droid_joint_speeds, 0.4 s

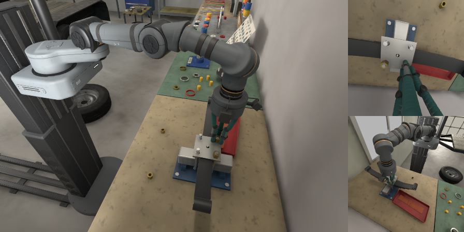R joints -24 40 75 26 -29 95 82, 703 -79 161, -1 0 -100, -80 60 1, 18. Torso joints 888. Base. Camera 633 -539 669, -14 72 -68, 98 21 2

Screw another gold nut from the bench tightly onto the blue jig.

[-0.04, 0.05, 0.15, -0.32, -0.10, 0.24, 1.76, 0.89, 0.000, 0.000, 0.000, 0.000]
